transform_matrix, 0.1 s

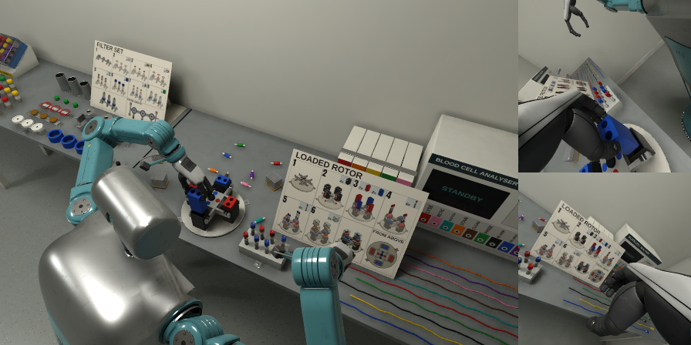R 399 -371 311, 0 0 -100, 100 0 0, 51, tips 15 14 124, 21 79 125, 4 80 125. L 390 126 182, 1 0 -100, -32 95 0, 39, tips 15 -20 124, 21 -74 125, 4 -74 125. Base. Camera 2 -539 1092, 48 48 -74, 70 -71 0
right matrix: 0.002 1.000 0.001 0.399 1.000 -0.002 -0.001 -0.371 -0.001 0.001 -1.000 0.311; gripper: 0.051; thumb: 0.015 0.014 0.124; index: 0.021 0.079 0.125; middle: 0.004 0.080 0.125
left matrix: -0.946 -0.323 0.010 0.390 -0.323 0.946 0.002 0.126 -0.011 -0.001 -1.000 0.182; gripper: 0.039; thumb: 0.015 -0.020 0.124; index: 0.021 -0.074 0.125; middle: 0.004 -0.074 0.125
base: 0.000 0.000 0.000

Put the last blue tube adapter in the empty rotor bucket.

right matrix: 0.002 1.000 0.001 0.399 1.000 -0.002 -0.002 -0.371 -0.002 0.001 -1.000 0.311; index: 0.022 0.080 0.125; middle: 0.004 0.081 0.125
left matrix: -0.950 -0.312 0.005 0.390 -0.312 0.950 0.002 0.127 -0.005 0.000 -1.000 0.178; gripper: 0.024; thumb: 0.016 -0.038 0.120; index: 0.020 -0.061 0.122; middle: 0.004 -0.067 0.123
